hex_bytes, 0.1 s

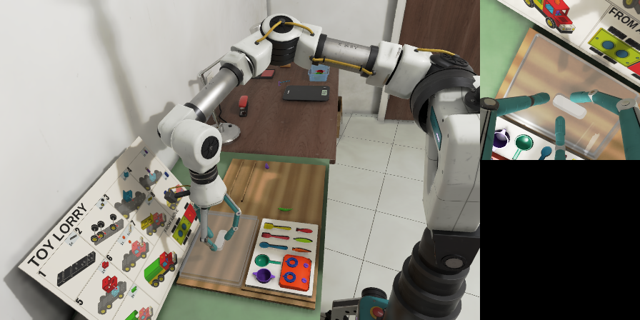R -117 634 551, 0 100 0, 25 0 97, 36, tips 0 -24 199, 21 12 200, -21 12 199. Camera 699, -5 58 81, 100 9 0

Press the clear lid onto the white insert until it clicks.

7FA80782E800800800CB3800800800800800800800800800
